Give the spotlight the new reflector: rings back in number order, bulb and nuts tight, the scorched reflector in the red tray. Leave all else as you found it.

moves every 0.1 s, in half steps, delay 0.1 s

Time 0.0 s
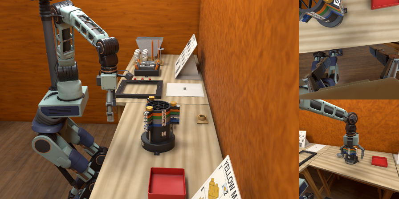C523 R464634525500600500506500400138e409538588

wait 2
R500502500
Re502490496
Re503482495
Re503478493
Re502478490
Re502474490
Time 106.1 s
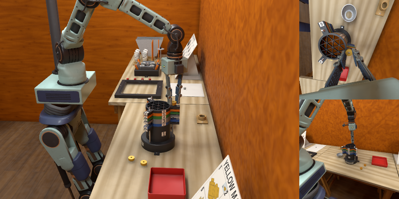C523 R529625541499600500587501549024e451516541

R500500504502446501500
hold
hold
R498488504
R499476502
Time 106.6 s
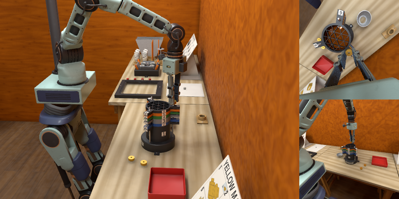C523 R529624541499600500557501582024e450518537

R497462496
R492452485500504500500
R481454456500516500500
R469462428500528500500
R465482409500538500500
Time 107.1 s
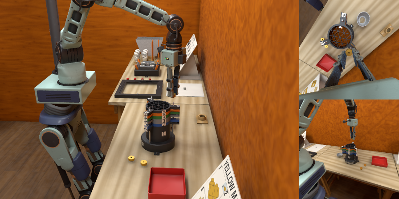C523 R528614537500600500561500579024e445514538

R462506407502542501500e473506477
R464532408500544500500
R466554416500544500500
R473572430497544501500
R478582443497544501500
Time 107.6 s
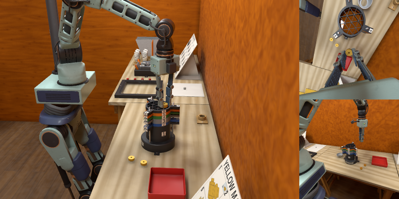C523 R518618513500600501586500550024e438515533

R483590457498544499500
R486596465500544500500
R489602473500544500500
R492602479498544499500
R493604486498544499500
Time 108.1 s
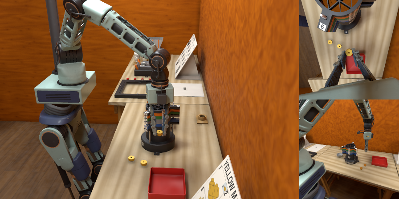C523 R513643501499600501599501511024e444525525

R497600492498540499500
R498592495498530499500
R499576497498518499500e524544482
R498554499500508500500e514534484
R498534499
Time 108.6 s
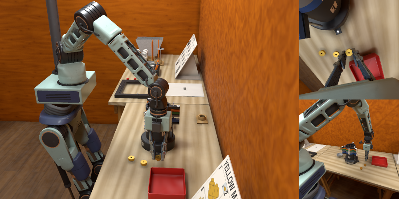C523 R512669499499600500598501479024e453537520

R500520500
R502512501
R502506501
hold
hold
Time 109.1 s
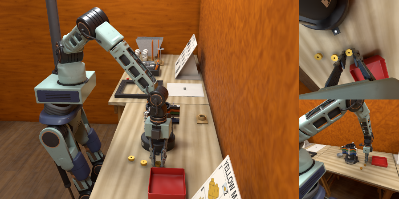C523 R511674499499600500598501478024e454541519

R500502500500500500520
R500500500
hold
hold
hold
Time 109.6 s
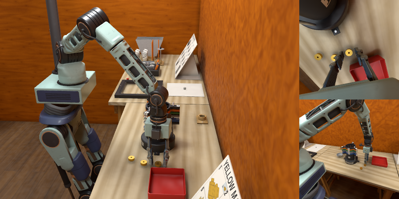C523 R511674499499600500598501478044e454541519

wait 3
R500488500
R500470500
R500444500
R500422500
R500402500
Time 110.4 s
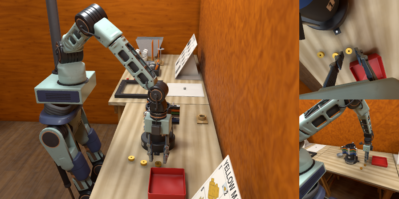C523 R512668499499600500598501478044e452537521

R500394500500500500540
R500392500500500500540
R500394500502502501540
R500402500502508501540
R499414502500520500540
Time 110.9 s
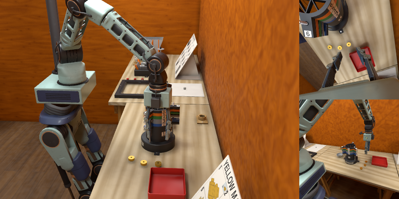C523 R512640499500600500597500478064e444522528

R501434507500544500540
R500452513502568501540
R500464518502580501532
R501468522499584502500e504478535
R500470529499588502500
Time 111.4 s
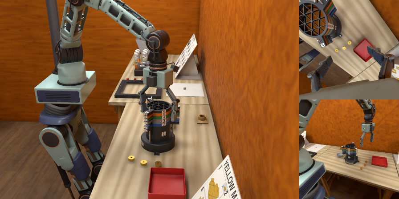C523 R512623501500600500577500436134e442513538

R500474533500588500500
R501480536500586500500
R500484538502586501500
R501488540502588501500
R501492540500586500500
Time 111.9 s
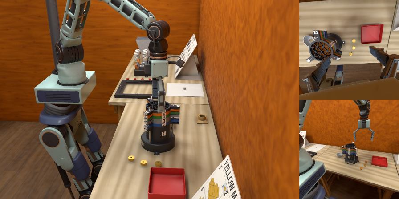C523 R512616510499600500505500400138e443507548

R500496542500586500500
R500498542500586500500
R500502542500586500500
R500504542500588500500
R500506542500586500500
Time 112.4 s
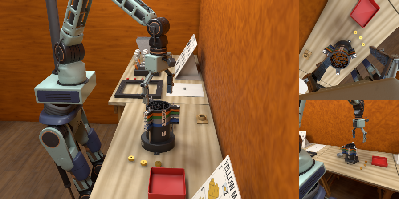C523 R512615522499600499430499429138e444503559

R500508542500588500500
R500510542500588500500e501496521
R501512540500588500500
R499514539500586500500
R500518538500584500500
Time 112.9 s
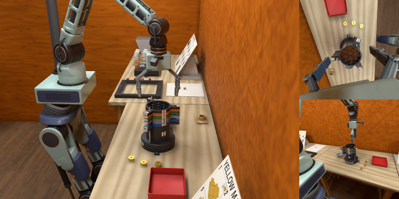C523 R512617533499600499400499503138e445502566

R501524536500574500500
R500528533501562498500
R501530522501538498500
R500526509500516500500
R499516502
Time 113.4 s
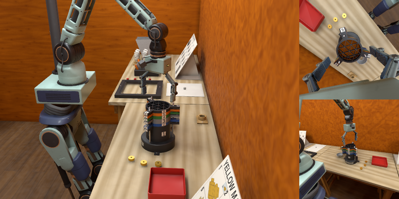C523 R512624541500600500420500560138e448502570

R500506500
hold
hold
hold
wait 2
R500512500
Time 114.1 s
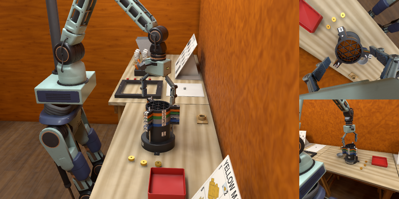C523 R512626542499600500421499561138e449502570

R500524500
R500540500
R500548500
R500544500
R500530500
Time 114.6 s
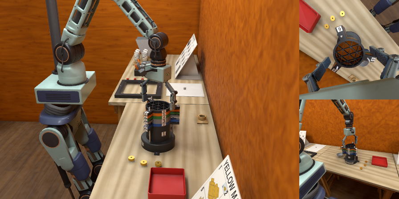C523 R512634542499600500421499561138e453505569

R500516500
hold
hold
R500498500500500500460
R500500500500500500460
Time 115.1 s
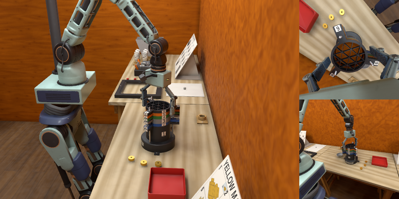C523 R512638542499600500421499561138e456506568

R500500500501500498460
R500500500500500500460
R500498500500500500460
R500500500500500500460
R500500500500500500490
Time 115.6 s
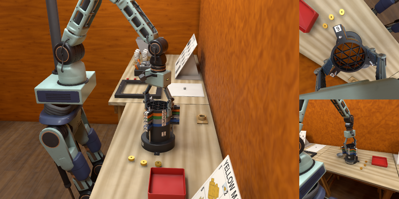C523 R512638542499600500421500561107e455506568

R500500500500500500490
R500500500500500500490
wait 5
R500486500
R500470500
R500450500
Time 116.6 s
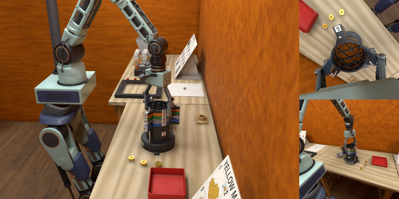C523 R512637542499600500421499561107e455506568

R500434500
R500430500
R497440496
R490454480
R479466459
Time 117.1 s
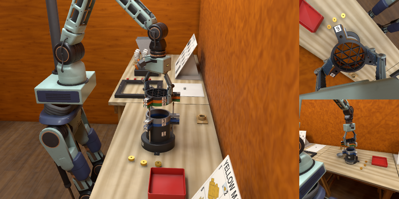C523 R512621541500600500421500561107e447501572

R473480445
R467488438
R466496436
R465500437
R465506437e493504472
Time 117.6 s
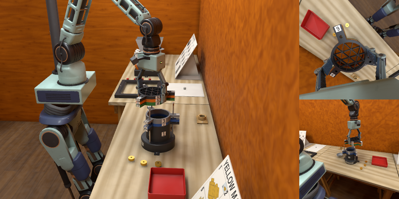C523 R505616527500600500421499561107e443500569

R466510436
R468512436
R467514438
R466518440
R468524441
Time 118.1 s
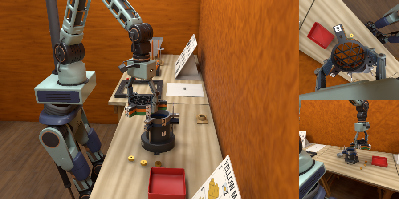C523 R495619510499600500421499561107e442502561

R470528442
R469532444
R471534444
R472538447
R473544450
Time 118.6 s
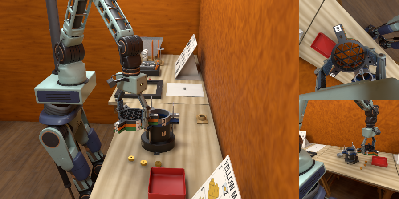C523 R487627495499600500421499561107e444506552

R474546452
R476550458
R480554462
R483558466
R483562470
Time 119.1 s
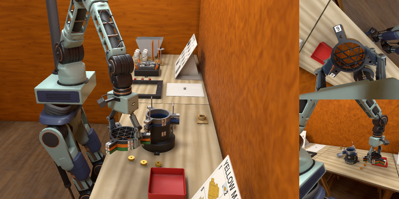C523 R480641482499600500421499561107e447514540

R486564474
R489564477e504538458
R491566482
R493568488
R496568494
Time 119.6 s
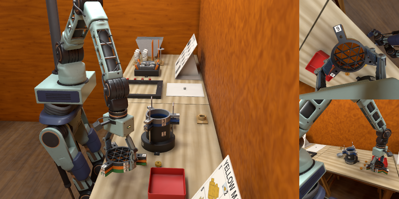C523 R476659476499600500421499561107e449525529

R497566496
R499550497
R500534500500502500500
R500522500
R500514500
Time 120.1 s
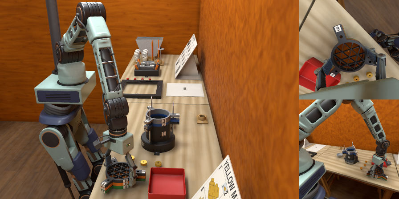C523 R476675475499600500421499561107e453535522

hold
hold
hold
R500502500500500500531
hold
hold
